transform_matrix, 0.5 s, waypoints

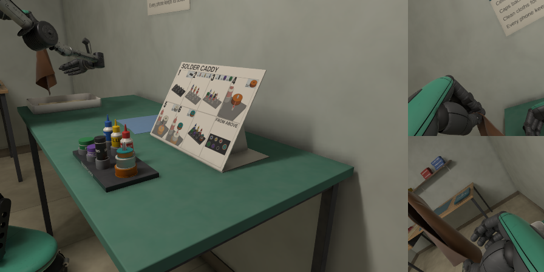R 522 -114 211, -44 85 -29, 89 46 1, 31, tips 15 24 124, 21 70 125, 4 70 125, -13 71 122, -27 73 109. L 509 -9 392, 44 -41 -80, -76 30 -57, 0, tips 11 -44 124, 21 -49 125, 4 -51 127, -12 -47 122, -28 -49 109. Base. Camera -794 -1180 334, 93 22 -30, 24 -97 0
right matrix: -0.142 0.888 -0.437 0.522 0.249 0.460 0.853 -0.114 0.958 0.013 -0.286 0.211; gripper: 0.031; thumb: 0.015 0.024 0.124; index: 0.021 0.070 0.125; middle: 0.004 0.070 0.125; ring: -0.013 0.071 0.122; little: -0.027 0.073 0.109
left matrix: -0.474 -0.764 0.437 0.509 -0.862 0.304 -0.405 -0.009 0.177 -0.569 -0.803 0.392; gripper: 0.000; thumb: 0.011 -0.044 0.124; index: 0.021 -0.049 0.125; middle: 0.004 -0.051 0.127; ring: -0.012 -0.047 0.122; little: -0.028 -0.049 0.109
base: 0.000 0.000 0.000

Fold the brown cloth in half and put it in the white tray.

right matrix: -0.149 0.874 -0.463 0.498 0.245 0.486 0.839 -0.079 0.958 0.012 -0.287 0.202; gripper: 0.030; index: 0.021 0.069 0.125; middle: 0.004 0.069 0.125; ring: -0.013 0.070 0.122; little: -0.027 0.072 0.109
left matrix: -0.475 -0.764 0.437 0.509 -0.862 0.304 -0.405 -0.009 0.177 -0.569 -0.803 0.392; thumb: 0.019 -0.076 0.106; index: 0.019 -0.029 0.115; middle: 0.005 -0.037 0.119; little: -0.028 -0.050 0.109
